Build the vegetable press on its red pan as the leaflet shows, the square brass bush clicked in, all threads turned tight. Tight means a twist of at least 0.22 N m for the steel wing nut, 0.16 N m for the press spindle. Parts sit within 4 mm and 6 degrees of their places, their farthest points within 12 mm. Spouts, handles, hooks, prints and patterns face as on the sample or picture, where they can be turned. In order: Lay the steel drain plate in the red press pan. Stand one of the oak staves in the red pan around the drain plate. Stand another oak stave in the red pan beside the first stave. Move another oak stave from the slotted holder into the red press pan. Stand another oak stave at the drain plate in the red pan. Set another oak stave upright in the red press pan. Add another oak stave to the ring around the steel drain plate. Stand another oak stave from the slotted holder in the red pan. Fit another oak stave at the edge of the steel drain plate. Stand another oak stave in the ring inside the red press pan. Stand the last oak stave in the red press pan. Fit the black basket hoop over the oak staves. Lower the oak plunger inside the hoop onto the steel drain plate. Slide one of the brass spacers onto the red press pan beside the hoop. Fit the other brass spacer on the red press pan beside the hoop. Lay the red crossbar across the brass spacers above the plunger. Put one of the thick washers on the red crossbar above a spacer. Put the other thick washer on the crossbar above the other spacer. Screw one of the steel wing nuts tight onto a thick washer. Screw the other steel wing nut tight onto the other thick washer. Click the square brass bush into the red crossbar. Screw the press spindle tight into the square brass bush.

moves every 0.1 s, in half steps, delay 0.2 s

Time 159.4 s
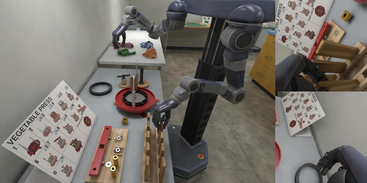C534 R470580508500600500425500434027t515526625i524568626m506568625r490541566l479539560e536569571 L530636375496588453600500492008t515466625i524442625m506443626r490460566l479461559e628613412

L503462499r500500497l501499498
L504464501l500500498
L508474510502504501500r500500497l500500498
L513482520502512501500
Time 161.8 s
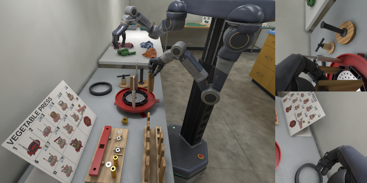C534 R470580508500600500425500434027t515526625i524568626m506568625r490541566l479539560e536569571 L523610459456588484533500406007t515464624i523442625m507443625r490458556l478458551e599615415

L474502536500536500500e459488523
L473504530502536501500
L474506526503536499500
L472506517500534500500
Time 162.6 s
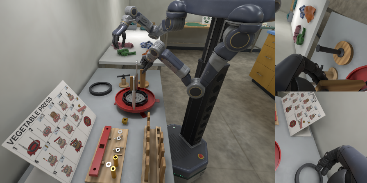C534 R470580508500600500425500434027t515526625i524568626m506568625r490541566l479539560e536569571 L510612475454588509480500402007t515464624i523443625m507443625r490458556l478458551e581610422

L490508501500514500500
L494512498500510500500
L498514499
L501514498
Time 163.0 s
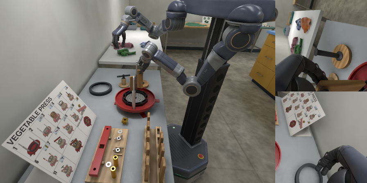C534 R470580508500600500425500434027t515526625i524568626m506568625r490541566l479539560e536569571 L506614476456588516465500406007t515464624i523443625m507443625r490458556l478458551e576608423

L503508499
hold
hold
L503500499503502502500
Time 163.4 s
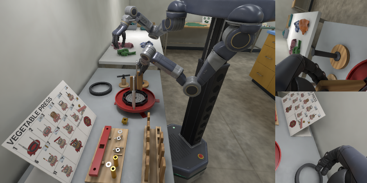C534 R470580508500600500425500434027t515526625i524568626m506568625r490541566l479539560e536569571 L506616476457588517463500407007t515464624i523443625m507443625r490458556l478458551e576608422

L503504499506504502500
L503510499504504501500t503480493i499509497m498511495r500499500
L503514499
L503518499
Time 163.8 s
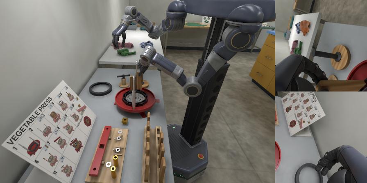C534 R470580508500600500425500434027t515526625i524568626m506568625r490541566l479539560e536569571 L506617476456588520461502408007t515464624i523443625m507443625r490458556l478458551e577609422

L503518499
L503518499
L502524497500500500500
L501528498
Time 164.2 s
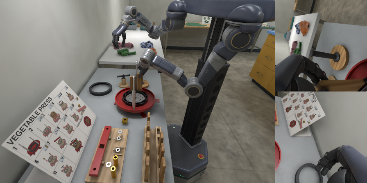C534 R470580508500600500425500434027t515526625i524568626m506568625r490541566l479539560e536569571 L506620477456587521461503408007t515464624i524442625m505443625r490457556l478458551e578609421

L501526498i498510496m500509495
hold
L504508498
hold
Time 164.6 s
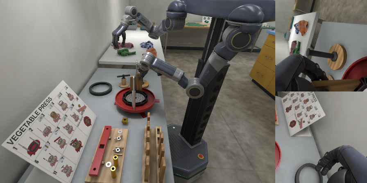C534 R470580508500600500425500434027t515526625i524568626m506568625r490541566l479539560e536569571 L505625476456587521461503408007t515465624i524443625m505443625r490457556l478458551e579610421

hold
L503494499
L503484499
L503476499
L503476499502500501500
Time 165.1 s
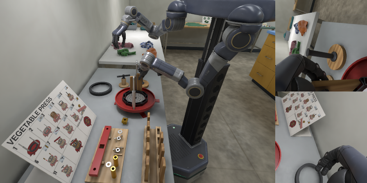C534 R470580508500600500425500434027t515526625i524568626m506568625r490541566l479539560e536569571 L505624476457588521461503408007t515465625i525443625m506443624r490457556l478458551e579610421

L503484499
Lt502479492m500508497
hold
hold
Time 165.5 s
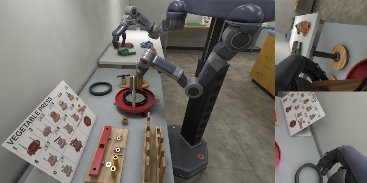C534 R470580508500600500425500434027t515526625i524568626m506568625r490541566l479539560e536569571 L505620476456587522461503408007t516465625i525443625m506443624r490457556l478458551e578609421

L503500499498502503500
L504502501494504506500
L506508499
L504514498
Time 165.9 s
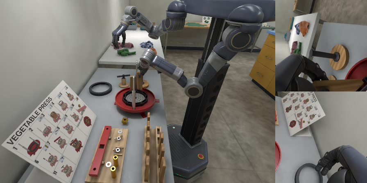C534 R470580508500600500425500434027t515526625i524568626m506568625r490541566l479539560e536569571 L505620476455587521460501408007t516465625i525443625m506443625r490457556l478458551e578609421

L503518499
L503518499
L503518499t500479492
L504522498500500500500
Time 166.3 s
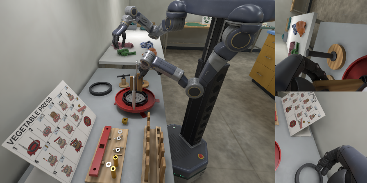C534 R470580508500600500425500434027t515526625i524568626m506568625r490541566l479539560e536569571 L505623476454587520459500409007t516465624i525443625m506443625r490457556l478458551e579610421

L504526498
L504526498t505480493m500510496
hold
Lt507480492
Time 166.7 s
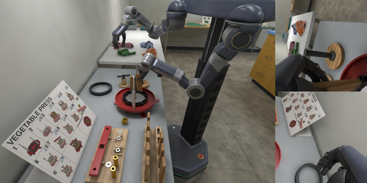C534 R470580508500600500425500434027t515526625i524568626m506568625r490541566l479539560e536569571 L505627477454586521459500409006t511464624i524443625m506442625r490457556l478458551e581611420

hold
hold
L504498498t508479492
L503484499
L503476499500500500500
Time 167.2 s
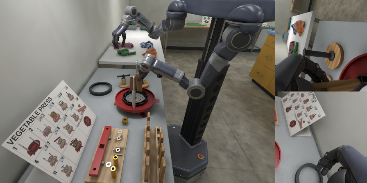C534 R470580508500600500425500434027t515526625i524568626m506568625r490541566l479539560e536569571 L505627477454586521459500409007t512464624i524443625m507443626r490457556l478458551e581611420

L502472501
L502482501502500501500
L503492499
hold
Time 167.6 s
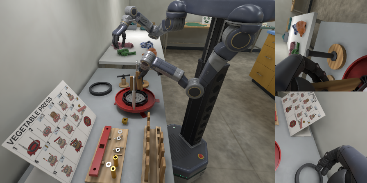C534 R470580508500600500425500434027t515526625i524568626m506568625r490541566l479539560e536569571 L505623477454586521459500409007t514464624i525443625m507443626r490457556l478458551e579610421

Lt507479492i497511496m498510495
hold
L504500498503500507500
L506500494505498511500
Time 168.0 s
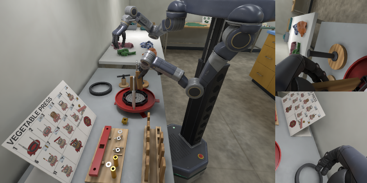C534 R470580508500600500425500434027t515526625i524568626m506568625r490541566l479539560e536569571 L505623477454586521459501409007t515465624i524442625m506443625r490457556l478458551e579610421

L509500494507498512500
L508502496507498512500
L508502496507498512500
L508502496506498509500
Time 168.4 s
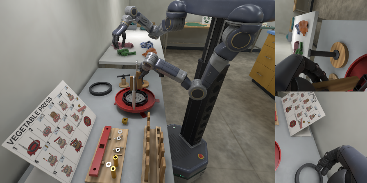C534 R470580508500600500425500434027t515526625i524568626m506568625r490541566l479539560e536569571 L506623476448582524460501408007t516465624i524442625m506444625r490457556l478458551e583612419

L507510497504500505500
L504518501
L503520499
L503520499
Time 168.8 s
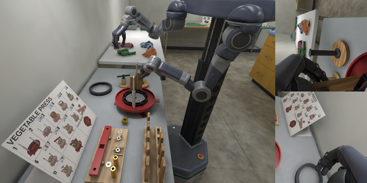C534 R470580508500600500425500434027t515526625i524568626m506568625r490541566l479539560e536569571 L507625476443578526461502408007t516465624i524442625m506444625r490457556l478458551e589613418

L503522499
L506526499
L506530499t503479492m500507496
L506538499t500479492i498509496m500508496
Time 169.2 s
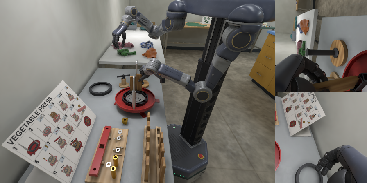C534 R470580508500600500425500434027t515526625i524568626m506568625r490541566l479539560e536569571 L506627476442577527461503408006t517465624i524443625m506444625r490457556l478458551e590613417

L506538499
L506538499
hold
hold
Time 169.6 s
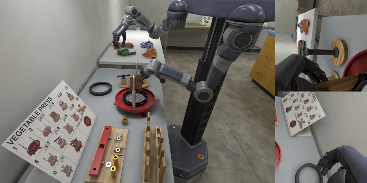C534 R470580508500600500425499434027t515526625i524568626m506568625r490541566l479539560e536569571 L506628476442577527461503408006t516465624i524443625m506445624r489457554l478458551e590613417

L506524502
L506512502497502498500
L504500501
L504488501497502501500
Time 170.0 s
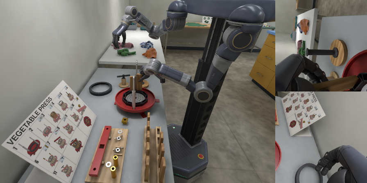C534 R470580508500600500425500434027t515526625i524568626m506568625r490541566l479539560e536569571 L506628476442577526461502408007t516465624i523443625m506445624r489457554l478458551e590614417

L503484502495504504500
L505486503494506506500
L504494501
L503496499
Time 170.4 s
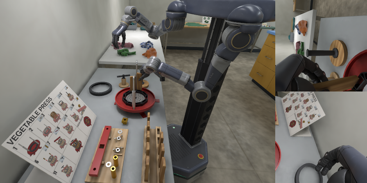C534 R470580508500600500425500434027t515526625i524568626m506568625r490541566l479539560e536569571 L507626476442578525458498409007t516465624i524443625m506444624r490457555l478458551e588613418

R503500499
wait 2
L503502499497500501500
L503504499497502501500
L503504499496504502500
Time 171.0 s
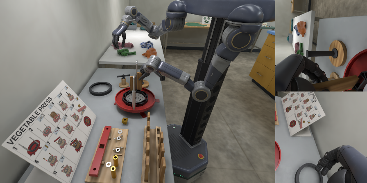C534 R470580508500600500425500434027t515526625i524568626m506568625r490541566l479539560e536569571 L507625476442577525458498409007t516465624i524443625m506444624r490457555l478458551e588613418

L504504498496502502500
hold
L503500499
hold
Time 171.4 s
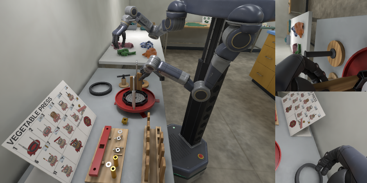C534 R470580508500600500425500434027t515526625i524568626m506568625r490541566l479539560e536569571 L507626476441578524457495410007t516465624i524443625m506444624r490457555l478458551e588613418

hold
L503502499
L503504499
L503508499498502499500
L503510499
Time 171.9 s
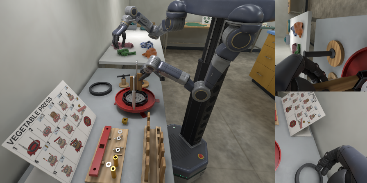C534 R470580508500600500425500434027t515526625i524568626m506568625r490541566l479539560e536569571 L507627476442578524457495410007t516465624i524443625m506444624r490457555l478458551e588613418

L501514498
L504518498
L503520499
L503518499
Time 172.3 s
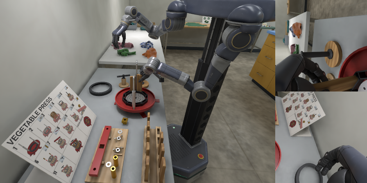C534 R470580508500600500425500434027t515526625i524568626m506568625r490541566l479539560e536569571 L507630476442578523456494410007t516465624i524443625m506444624r490457555l478458551e588613417

L503512499
hold
hold
Lt500484495i499507498m500507497
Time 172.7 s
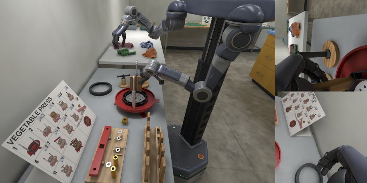C534 R470580508500600500425500434027t515526625i524568626m506568625r490541566l479539560e536569571 L507633476442578524456494410007t516465624i524443625m506444624r490457555l478458551e589613417

L501498498t500495498i500502499m500502499
Lt500501500i500499500m500499500
L501496498t500502500i500498500m500498500
L503496499t500503500i500497500m500497500
L503492499t500504500i500496500m500496500
L503478499t499505500i500494500m500493500r500501502l500501501e496500509
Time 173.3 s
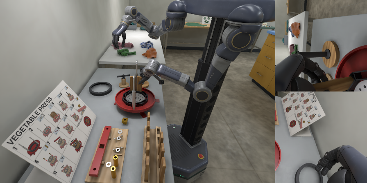C534 R470580508500600500425500434027t515526625i524568626m506568625r490541566l479539560e536569571 L507633476442578523456494410011t517468625i524441625m506442625r490457556l478458551e589613417

L503462499t499503500r500502506l501502505
L503450499m500495501r500501504l500501504
L503440499t499500500r500503504l501501503
L503426499500498500500r500502504l500500502
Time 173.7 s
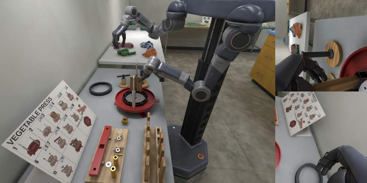C534 R470580508500600500425500434027t515526625i524568626m506568625r490541566l479539560e536569571 L507627476442578524456494410022t516472625i524435625m506436625r490459559l478460554e588613418

L504408498500496500500
L505398496501492498500
L507392493502488497500r500500502l501500502
L512390489504484493500r500499502
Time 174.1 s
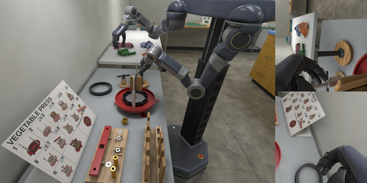C534 R470580508500600500425500434027t515526625i524568626m506568625r490541566l479539560e536569571 L507609476442578522458494410023t515472625i524435625m506434626r490461564l478460557e581611420

L514390486506480492500e447468525
L519392479506474492500l500500501e450464529
L523398472507470490500
L528410465508468488500
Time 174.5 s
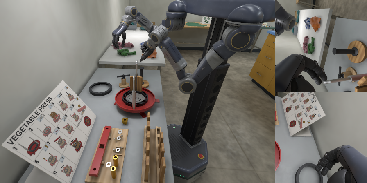C534 R470580508500600500425500434027t515526625i524568626m506568625r490541566l479539560e536569571 L509586473443580517470499405023t515472625i524435625m506434626r490460566l479460558e570605425

L529422459509466487500l501501501e452464497
L531434453510464488500e449466461
L532446444509464489500e447466417
L536460438508464488500e454464388
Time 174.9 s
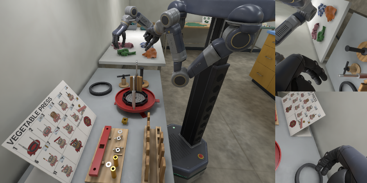C534 R470580508500600500425500434027t515526625i524568626m506568625r490541566l479539560e536569571 L515567465447584509495507400023t515472625i524435625m506434626r490460566l479461559e559597428

L538474432509464487500e469462379
L540486428510466485500e488468380
L541494424510466485500e505472383
L539502415509464487500e523480388
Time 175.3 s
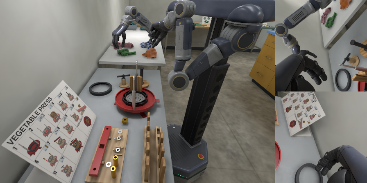C534 R470580508500600500425500434027t515526625i524568626m506568625r490541566l479539560e536569571 L522560451453588500523512403023t515472625i524435625m506434626r490460566l479461560e550589406

L538510410509464487500e542492396
L534520408509464487500e562506406
L533528407509464487500e580520419
L529536404509466487500e601528430
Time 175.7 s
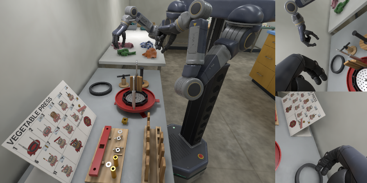C534 R470580508500600500425500434027t515526625i524568626m506568625r490541566l479539560e536569571 L531561432462593495548515414023t515472625i524435625m506434626r490460566l479461560e555585382

L523542403509466487500e619532439
L519548402506466487500e630534456
L513552403506466487500e630534478
L505556405508466488500e625532496
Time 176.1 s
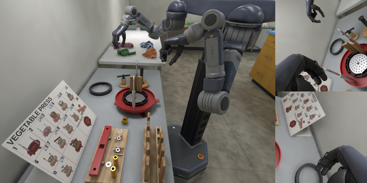C534 R470580508500600500425500434027t515526625i524568626m506568625r490541566l479539560e536569571 L536570411473596493571515431023t515472625i524435625m506434626r490460566l479461560e576591366

L498562408507466490500e614526506
L495566410507468490500e597518513
L491568412507468490500e568522528
L487570417507468490500e540526541
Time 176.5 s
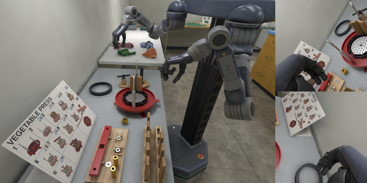C534 R470580508500600500425500434027t515526625i524568626m506568625r490541566l479539560e536569571 L537583391484598493587511451023t515472625i524435625m506434626r490460566l479461560e603598364

L484572422507470490500
L482574429504474491500
L482574436503476492500
L483570446504480493500
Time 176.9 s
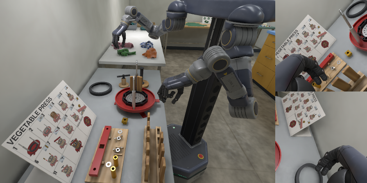C534 R470580508500600500425500434027t515526625i524568626m506568625r490541566l479539560e536569571 L534599373493600497596506472023t515472625i524435625m506434626r490460566l479461560e614604372

L485564454503482495500
L488560463502486497500
L492556473502490497500
L493548481499492497500
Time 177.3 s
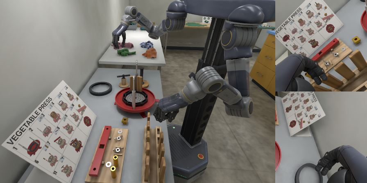C534 R470580508500600500425500434027t515526625i524568626m506568625r490541566l479539560e536569571 L530616361499600499599501488023t515472625i524435625m506434626r490460566l479461560e615608379

L496540488498494499500
L499530494
L502518497
L503508499
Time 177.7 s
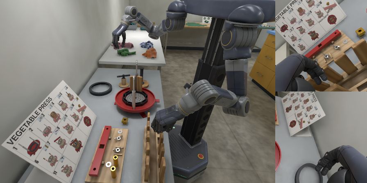C534 R470580508500600500425500434027t515526625i524568626m506568625r490541566l479539560e536569571 L529625358500600500600500492023t515472625i524435625m506434626r490460566l479461560e615609383

hold
hold
L502516501
L502534501
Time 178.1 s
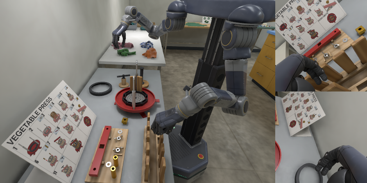C534 R470580508500600500425500434027t515526625i524568626m506568625r490541566l479539560e536569571 L529626358500600499600500492023t515472625i524435625m506434626r490460566l479461560e615610385

L502540501
L503534499t500495500i500503501m500505500
L501522498t500494500m500506500
Li500504500m500506500
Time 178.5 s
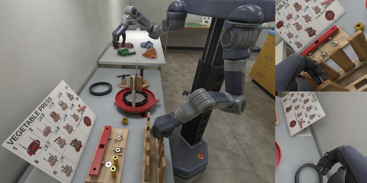C534 R470580508500600500425500434027t515526625i524568626m506568625r490541566l479539560e536569571 L528634358500600500600500492022t515471625i524435625m506435626r490460566l479461560e615612390

L503502499t500495500i500507500m500506500
Lt500495500m500506500
L502502501t500495500i500506500m500503500
Lt500496499i499503499m500503499
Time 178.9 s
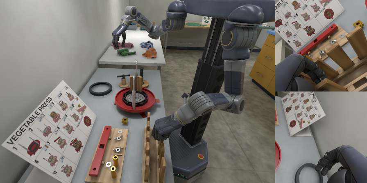C534 R470580508500600500425500434027t515526625i524568626m506568625r490541566l479539560e536569571 L528635358500600500600500492010t515466625i524440626m506441626r490460566l479461560e615612391

Lt501488496i499505498m499506497r500500498l500499498
L503496499t502480492i498508496m499509495r500500497l500500497
L503482499t502478491i498510496m499510495l501500497
L503462499t502478492i498511496m500511495r500500497l501500497
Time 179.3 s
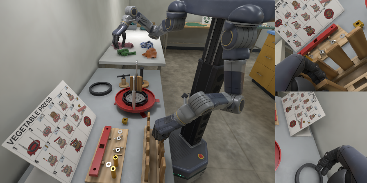C534 R470580508500600500425500434027t515526625i524568626m506568625r490541566l479539560e536569571 L528636358500600499600500492008t515465625i524442626m506443626r490460565l479461559e615612391

L502444501r500500497
L504430505l500500498
L504418519r500500497l500500498
L506410535
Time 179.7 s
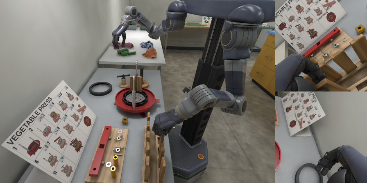C534 R470580508500600500425500434027t515526625i524568626m506568625r490541566l479539560e536569571 L529624359500600499600500492007t515464625i524443625m507443626r490460561l479461555e614610384

L507414555503502499500r500499497l500499498
L508426572e484482466
L507440584500502500500e480486475
L506454593500504500500r500499498l500499499e475492483
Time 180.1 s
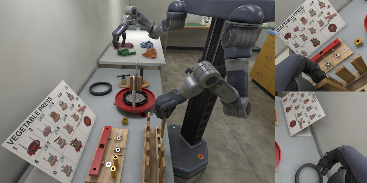C534 R470580508500600500425500434027t515526625i524568626m506568625r490541566l479539560e536569571 L529608368500600500600500491007t515464625i524443625m507443626r490460559l479460553e612607378

L504464599e467494485
L501472601501506498500
L496478600500508500500t503479492r499499499l500499499
L492484603502510501500
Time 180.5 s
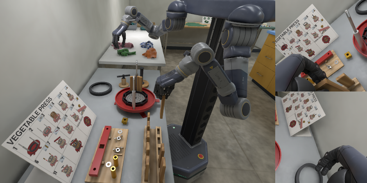C534 R470580508500600500425500434027t515526625i524568626m506568625r490541566l479539560e536569571 L530599388500600500599500489007t515464625i524443625m507443626r490459557l478459552e607605373

L483488602502512501500
L476490599500516500500
L463494596500520500500e417470495
L452498591502524501500e420468502
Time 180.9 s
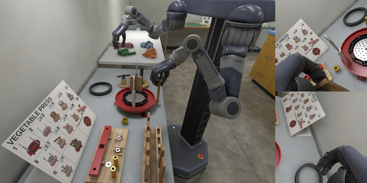C534 R470580508500600500425500434027t515526625i524568626m506568625r490541566l479539560e536569571 L527595411500600500598500481007t515464625i524443625m507443626r490458556l478458551e593602371

L441504583502526501500
L435508577502528501500
L431514572502528501500
L428520570502526501500
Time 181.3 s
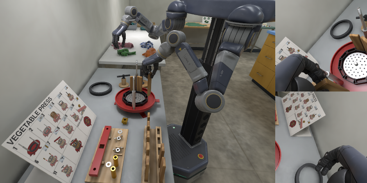C534 R470580508500600500425500434027t515526625i524568626m506568625r490541566l479539560e536569571 L513596432501600499592499461007t516464625i524443625m507443626r490458556l478458551e572594373

L430526569502524501500
L435532570502520501500e453478531
L439534570502516501500
L445536569501514503500
